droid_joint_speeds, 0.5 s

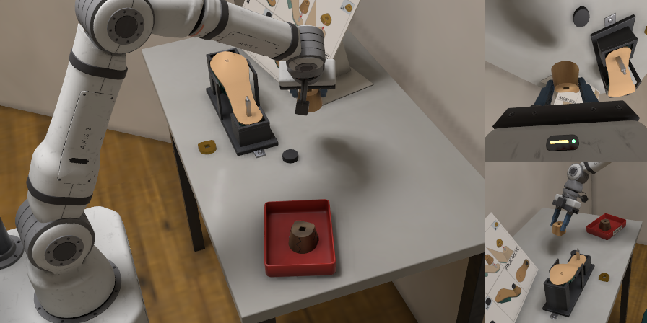R joints -11 23 101 44 43 -86, 621 213 151, 23 53 -82, -92 40 0, 48. Torso joints 407. Camera 196 -874 957, 18 74 -65, 95 -30 -9

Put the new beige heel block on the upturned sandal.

[-0.28, -0.17, 0.19, 0.00, 0.19, -0.32, 0.65, 0.000]
